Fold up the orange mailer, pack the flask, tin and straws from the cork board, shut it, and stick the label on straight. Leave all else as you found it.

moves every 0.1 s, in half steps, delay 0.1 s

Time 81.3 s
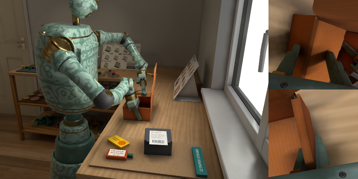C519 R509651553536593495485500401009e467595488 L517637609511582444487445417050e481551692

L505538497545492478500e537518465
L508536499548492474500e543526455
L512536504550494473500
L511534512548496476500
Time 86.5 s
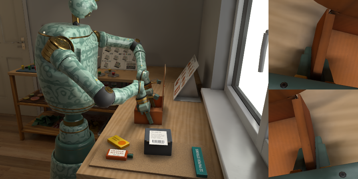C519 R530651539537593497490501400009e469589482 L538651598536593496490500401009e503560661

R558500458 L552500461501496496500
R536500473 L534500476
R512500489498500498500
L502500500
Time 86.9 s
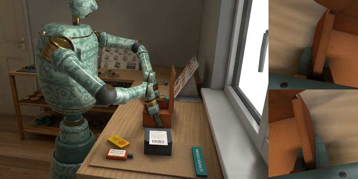C519 R537651534537593497492500400009e470587482 L543651593537593497491500400009e505561654

hold
R500502500500500500540 L500502502500500498531
R500502500500500500540
R500502500500500500540
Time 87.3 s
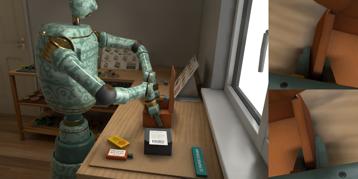C519 R537651534537593497492501400039e470587482 L544651593537593497491500400041e505561654

R500502500500500500540
R500502500498500498540
R500502500500500498540
R498502502500500500520
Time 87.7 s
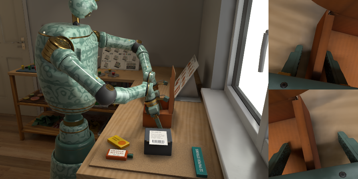C519 R537651534537593497492500400101e470587482 L544651593537593497491500400040e505561654

hold
R498496502 L498496502
R494462501 L492464501e503472510
R488422502e510466475 L486424502e501448520
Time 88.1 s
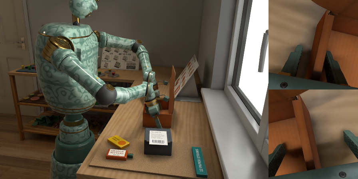C519 R536645534537593497491500400110e470586481 L543646594537593497491500400040e506558655

R482404501e512456471 L484404502e498438526
R474408496500496498500e505458466 L483406506498504500500
R451436475502476498500 L487418518494522497500
R424466451505458497500 L493432533489542492500
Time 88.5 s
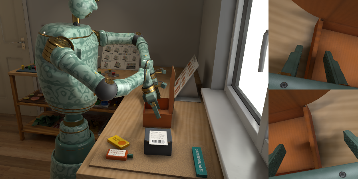C519 R528629530539592503504501400110e469578471 L540627597538592490480498402040e503546664

R406486438505448495500 L494442544485554490500
R402494432505444495500 L495446548486558488500
R405500426505442495500 L495450550486558488500
R410502421507442495500 L493452548485560490500
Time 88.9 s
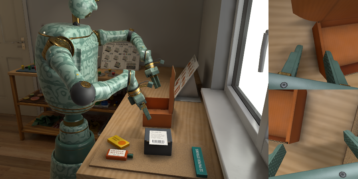C519 R510628517539590520539503408110e445574448 L539617606537587467445491417040e489544686

R419504412507444495500 L496452546486560488500
R429508403505444495500 L502454543486560486500
R442512397505446495500 L522466529486560488500
R453514390505450495500 L543478512486560488500
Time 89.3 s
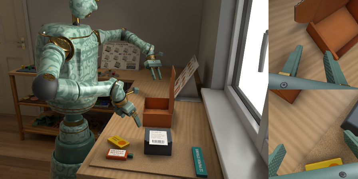C519 R494629497530587538573504432110e420561437 L541608615523579444414490450040e478545695

R463516386505452495500 L559486496486560488500
R469518387505454497500 L568492489486558488500
R471518387505456497500 L570492488486558486500
R473516389505456495500 L566492489486554486500e571546413
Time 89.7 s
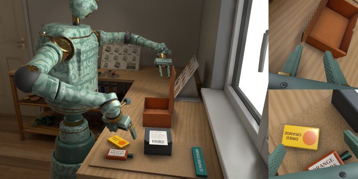C519 R487633471518585550592503461110e412556435 L555606614501571430400495494040e490551684

R473516389503456494500 L542496492489534490500e545536436
R473516391503458494500 L512502498496512497500e518516472
R479510430503472496500
R493504479
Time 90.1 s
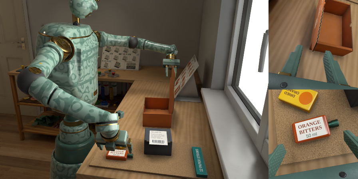C519 R482636450507582556599500488110e415559436 L560605613492568427400498510040e496556675

L500500502
hold
R500502502
R501522510
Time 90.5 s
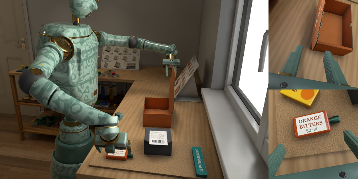C519 R482636450506583556599500488110e415559436 L560605613492568427400498509040e496556675

R501544520498502500500
R501546522
R501538522
R501532520
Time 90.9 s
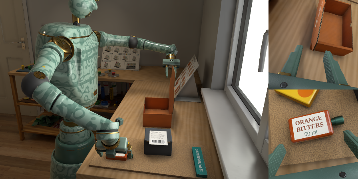C519 R482646455507583555599500487110e417563437 L560605613492568427400498509040e496556675

R501528520
R502518514
hold
hold
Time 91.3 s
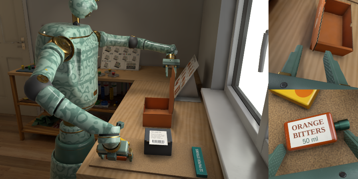C519 R482649457507583555599500487110e418565438 L560605613492568427400498509040e496556675

hold
hold
hold
R498498498
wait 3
R500500500500500500460
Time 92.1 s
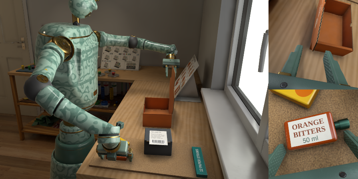C519 R482649457507583555599500487110e418565438 L560605613492568427400498509040e496556675

R500500500500500500460
R500498500500500500460
R500498500500500500490
R498498500500500500490
R498498502500500500490
hold
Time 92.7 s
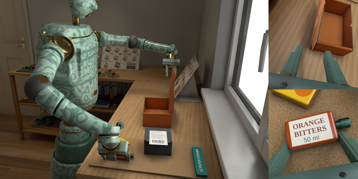C519 R482649457507583555599500487089e418565438 L560605613492568427400498509040e496556675

R500498500
hold
hold
hold
R499462494
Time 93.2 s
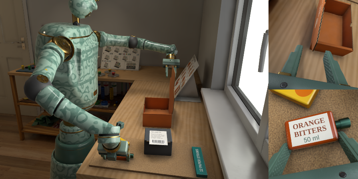C519 R482649457507583555599500487089e418565438 L560605613492568427400498509040e496556675

R497424490
R503408496502508500500
R510410516502518500500
R527430554500536498500
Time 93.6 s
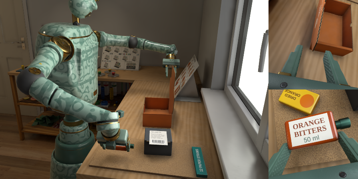C519 R484630458513584553597500477089e412556435 L560605613492568427400498509040e496556675

R542452591500554498500
R548466606502558498500
R549474610502554498500
R549482610502548498500
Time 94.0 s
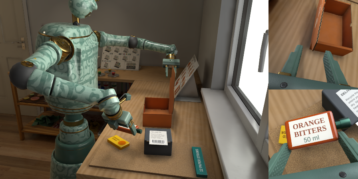C519 R495623481533584543579500439089e410554435 L560605613492568427400498509040e496556675

R551488612502544498500e556532506
R551496612502540498500e577546515
R553498614502536498500
R549502612502534498500
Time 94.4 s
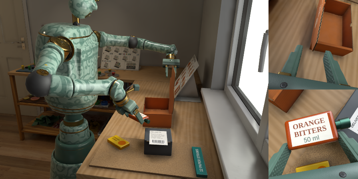C519 R504623502544583534561500421089e426564438 L560605613492568427400498509040e496556675

R549502612500534498500
R549502610500534500500
R549504610502534500500
R547504612500534498500
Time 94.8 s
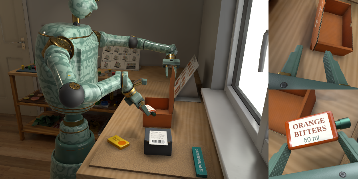C519 R517624529552583520536500407089e449578453 L560605613492568427400498509040e496556675

R545504609500534498500
R547502612500534500500
R545504609500534500500
R545504609500534500500e564516636
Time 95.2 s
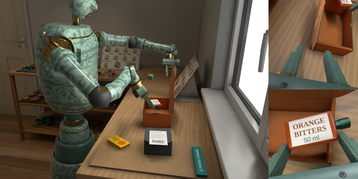C519 R528625553555583506510500401089e469587480 L560605613492568427400498509040e496556675

R544508607500534498500e551506638
R540526590500528498500
R535548569500520500500
R527566540
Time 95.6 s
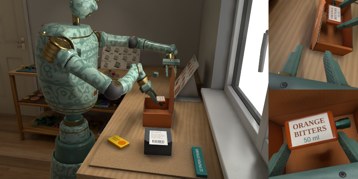C519 R536630570556583495492500400089e476589506 L560606613492568427400498509040e496556675

R518578517
R512572504
R508560503500500500500
R504548501
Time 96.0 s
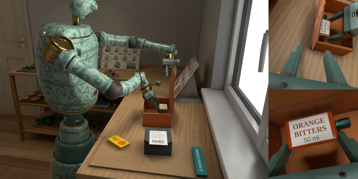C519 R540646572556583495491500400089e475592512 L560605613492568427400498509040e496556675

R500538500e497504506
R498522498
R498506498
hold
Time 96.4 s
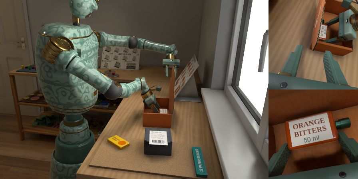C519 R540650572556583495491500400089e474592513 L560605613492568427400498509040e496556675

hold
R498500500500500500510
hold
hold
hold
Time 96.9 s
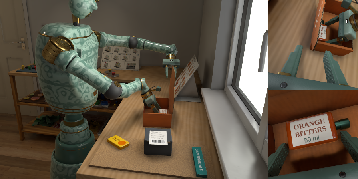C519 R540650572556583495491500400099e474593513 L560605613492568427400498509040e496556675

R500494498
R496466497
R490432499
R480412497e511482477
R471408490500498500500
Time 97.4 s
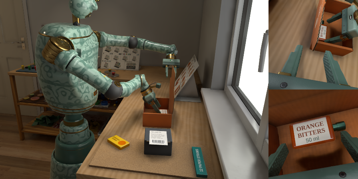C519 R538641572556583495491500400099e476590509 L560605613492568427400498509040e496556675

R464422469494482503500
R457444446487464506500
R454468425485450508500
R454486413483440508500
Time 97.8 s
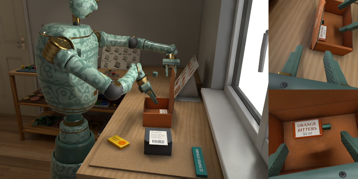C519 R529625561553585503516493401099e475587493 L560605613492568427400498509040e496556675

R454496411481436509500
R452498410479436509500
R452498410481438509500
R452498407480436511500
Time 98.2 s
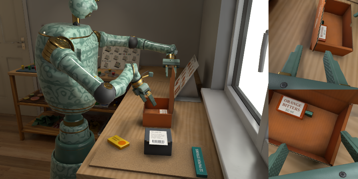C519 R518624542544589514560483422099e465581468 L560605613492568427400498509040e496556675

R452500410480436511500
R452502412481436509500
R452506412481436509500
R453508417481438509500
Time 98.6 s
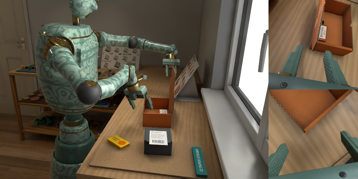C519 R509624525531593518587479456099e452573452 L560605613492568427400498509040e496556675

R453510419479436509500
R452512423481438509500
R454514423480438511500
R454514423481438509500
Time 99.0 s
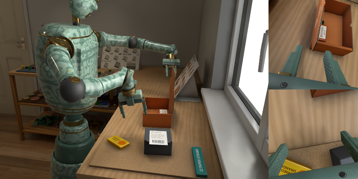C519 R499627508517597516598482504099e441567444 L560605613492568427400498509040e496556675

R455514421481436509500
R454514423481436509500
R456512423479438509500
R460510428481442509500
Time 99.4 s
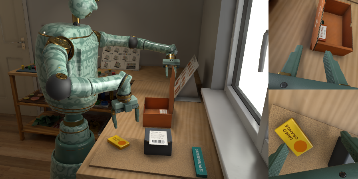C519 R489630491504600507585493551099e432564440 L560605613492568427400498509040e496556675

R474506456489464507500
R490502484496488501500
R500500498498498500500
hold
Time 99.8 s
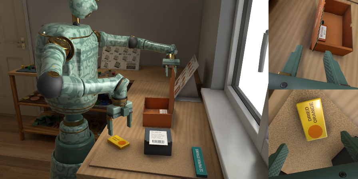C519 R485631483500600500572500569099e429562439 L560605613492568427400498509040e496556675

R497504504500500500485
R488524516
R480544529
R479550531
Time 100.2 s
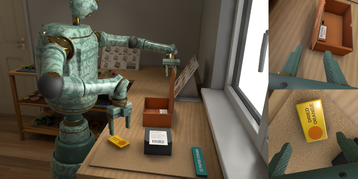C519 R482636486500600500572500570084e430565439 L560605613492568427400498509040e496556675

R483548524
R488544514
R495538505
R498536502
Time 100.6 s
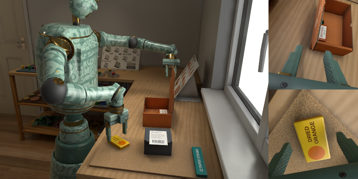C519 R480646490500600500572500569084e431570441 L560605613492568427400498509040e496556675

R498532502
R500520502
hold
hold
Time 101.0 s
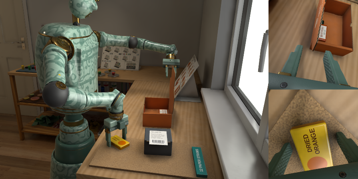C519 R480651490500600500572500569084e431572442 L560605613492568427400498509040e496556675

hold
R498498498500500500460
R498498498500500500460
R500498500500500500460
R500500502500500500460
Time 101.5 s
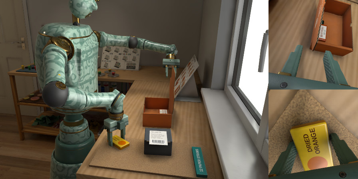C519 R480651490500600500572500569057e431572442 L560605613492568427400498509040e496556675

R500500500500500500490
R498500500500500500490
R498500500500500500490
hold
hold
R500500500
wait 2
R505460507500502500500
R516424518500504500500
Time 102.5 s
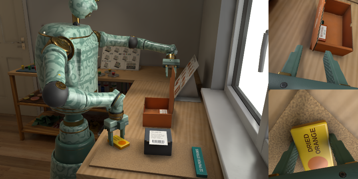C519 R480650490500600500572500569057e431571442 L560605613492568427400498509040e496556675

R540426548500510500500e557484514
R564444578500518500500
R576454589500520500500
R580458592500520500500
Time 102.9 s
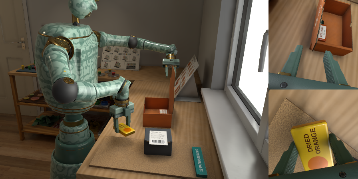C519 R491635502500600500579500562057e449570448 L560605613492568427400498509040e496556675

R576460591500522500500
R576464595500526498500
R575470599500532498500
R573480601500540498500
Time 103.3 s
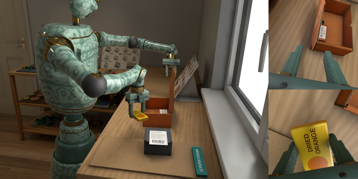C519 R508627523500600500589501546057e470568466 L560605613492568427400498509040e496556675

R570492603502550498500
R568504606502558498500
R557524595500556498500
R547544581500548498500
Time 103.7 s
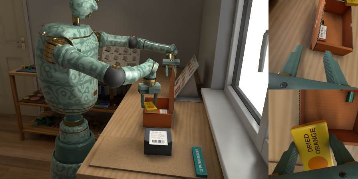C519 R525628547499600499600501504057e483566490 L560605613492568427400498509040e496556675

R529568551501530496500
R511582522
R503580506502502498500
R502566500
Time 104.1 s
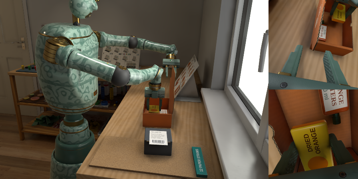C519 R529643555499600500600501491057e483575501 L560605613492568427400498509040e496556675

R500552500
R498538500
R495534495
hold
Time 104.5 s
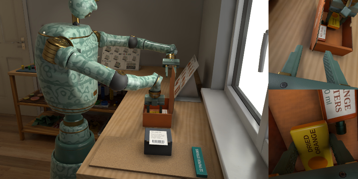C519 R530649555502600501600498490058e482578503 L560605613492568427400499509040e496556675

hold
hold
R494508497
R494498497
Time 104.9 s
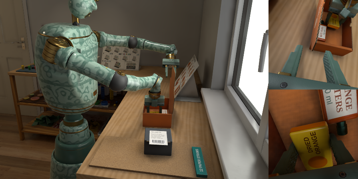C519 R530649555502600501600499490057e482578503 L560605613492568427400498509040e496556675

R490498497
R487504494
R489512494
R496516497
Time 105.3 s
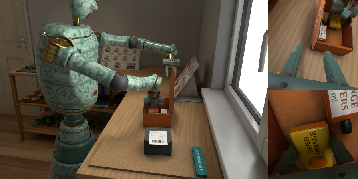C519 R528650555500600499600500491057e482579502 L560605613492568427400498509040e496556675

R498516500
hold
hold
hold
R500500500500500500500
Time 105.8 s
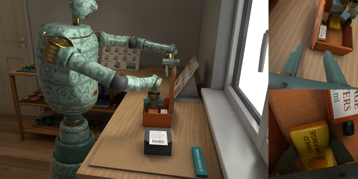C519 R528651555499600499600501491057e481579503 L560605613492568427400498509040e496556675

hold
R500498500
hold
R498498500500500500510
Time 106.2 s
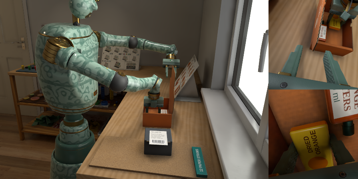C519 R528651555499600499600501491057e481579503 L560605613492568427400498509040e496556675

hold
hold
R500500500
R500498500
R498480500502500498500
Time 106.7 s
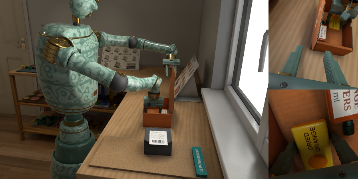C519 R528651555499600499600501491067e481579503 L560605613492568427400498509040e496556675

R498456498
R499436494
R499424494
R499416494500500500500
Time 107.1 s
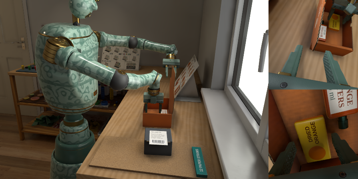C519 R528641554500600500600500491067e483573498 L560605613492568427400498509040e496556675

R499414494
R499440494
R498478498
hold
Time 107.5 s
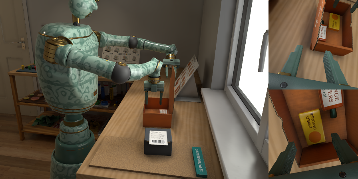C519 R528626553501600500600499491067e485566495 L560605613492568427400498509040e496556675

hold
R498500500
hold
R498498500
Re505502497 L500498500e499506504
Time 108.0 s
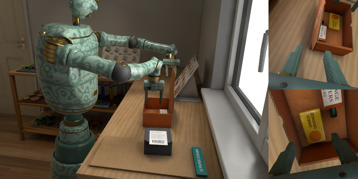C519 R528626553500600500600500491067e485566495 L560605613492568427400498509040e496556675

Re507504495 Le501510508
Re509508493 L498498500e501510508
R500496500e509508493 L498496500e501510510
Re509510493 Le501514510
